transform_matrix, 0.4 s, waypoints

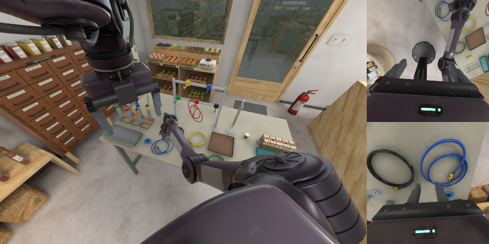R 663 -225 70, 27 13 -95, -44 90 0, 37. L 371 -58 573, 0 0 -100, 0 -100 0, 110. Camera 124 -44 786, 59 -37 -72, -53 -85 0
right matrix: -0.858 -0.439 0.266 0.663 -0.420 0.898 0.131 -0.225 -0.297 0.000 -0.955 0.070; gripper: 0.037
left matrix: 1.000 0.000 -0.002 0.371 0.000 -1.000 0.002 -0.058 -0.002 -0.002 -1.000 0.573; gripper: 0.110

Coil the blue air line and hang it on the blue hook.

right matrix: -0.862 -0.439 0.254 0.656 -0.420 0.898 0.128 -0.235 -0.284 0.004 -0.959 0.011
left matrix: 1.000 0.000 -0.001 0.371 0.000 -1.000 0.001 -0.058 -0.001 -0.001 -1.000 0.573
